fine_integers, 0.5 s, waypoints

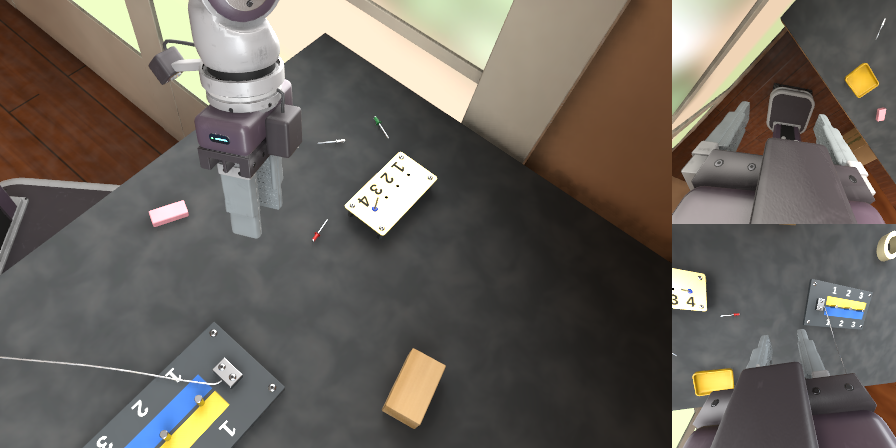R 534 -253 934, 8 -36 -93, -33 -89 31, 38. L 457 128 991, 0 0 -100, 0 -100 0, 94. Camera 588 -531 1405, 5 49 -87, 100 4 8
53430,-25317,93417,27516,-4426,1995,3848,45667,12778,99071,-31399,5,33,9400

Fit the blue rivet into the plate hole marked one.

60528,-15765,90431,25179,-7856,9031,1846,45647,12843,99062,-31409,4,17,9400
